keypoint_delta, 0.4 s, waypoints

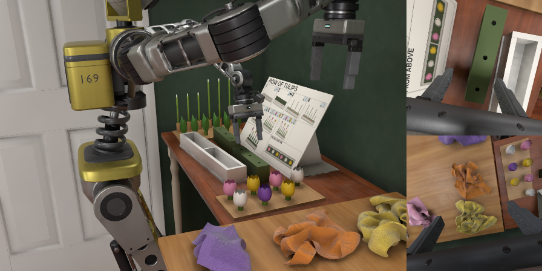R 265 154 837, -8 100 -3, -29 0 96, 110. L 142 439 1312, 9 97 -24, -94 0 -33, 72. Base. Camera 546, -1 31 95, 100 4 0

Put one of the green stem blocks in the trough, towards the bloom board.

L497503460500500501500500499 B500500500
